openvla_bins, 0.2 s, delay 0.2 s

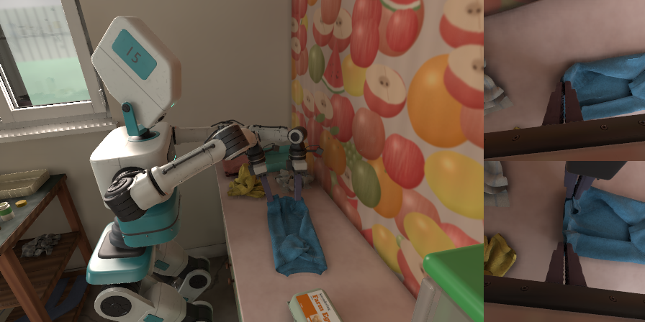R 116 153 1157, 31 91 28, 2 29 -96, 4. L 229 147 1155, 6 95 30, 1 30 -95, 4. Base. Camera 701, -8 -90 -43

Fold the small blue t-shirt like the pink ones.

128 126 127 127 129 126 0 128 127 127 128 129 128 12 128 128 128
